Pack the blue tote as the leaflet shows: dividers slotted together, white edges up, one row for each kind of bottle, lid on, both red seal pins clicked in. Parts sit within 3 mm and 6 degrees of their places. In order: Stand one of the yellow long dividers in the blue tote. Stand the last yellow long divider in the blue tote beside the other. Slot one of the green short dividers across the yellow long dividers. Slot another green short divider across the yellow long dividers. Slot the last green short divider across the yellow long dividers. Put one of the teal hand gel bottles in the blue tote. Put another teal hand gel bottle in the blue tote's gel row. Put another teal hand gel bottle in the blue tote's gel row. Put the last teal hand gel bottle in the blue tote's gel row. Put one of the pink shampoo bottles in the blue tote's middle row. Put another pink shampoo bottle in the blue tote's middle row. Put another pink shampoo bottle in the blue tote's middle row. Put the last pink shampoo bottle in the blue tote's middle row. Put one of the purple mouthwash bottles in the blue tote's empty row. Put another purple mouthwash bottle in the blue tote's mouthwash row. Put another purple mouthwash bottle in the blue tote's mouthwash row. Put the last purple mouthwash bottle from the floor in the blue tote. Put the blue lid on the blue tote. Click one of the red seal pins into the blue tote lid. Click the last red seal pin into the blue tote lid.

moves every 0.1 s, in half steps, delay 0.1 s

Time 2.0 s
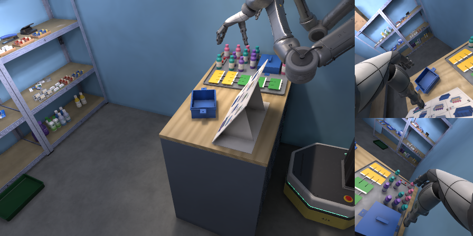C538 R624636649500600500410500543104t509490633i525612635m507613635r489613631e694655621 L551621534500600500591500458104t509510633i525388635m506387635r489387631e596613447

B499548500
B499553499
B499558499
B499562499
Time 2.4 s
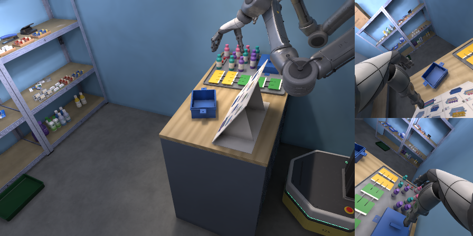C538 R615636628500600500410500543104t509490633i525612635m507613635r489613631e685655600 L542621514500600500590500457104t509510633i525388635m506387635r489387631e586613427

B499565499
B499567499
B499569499
B499569499
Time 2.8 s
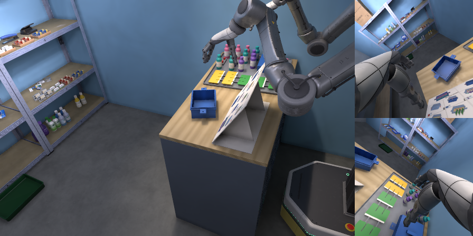C538 R603636602500600500410500543104t509490633i525612635m507613635r489613631e673655574 L530621488500600500590500457104t509510633i525388635m506387635r489387631e574613401

B499568499
B499566499
B498563499
B498560499
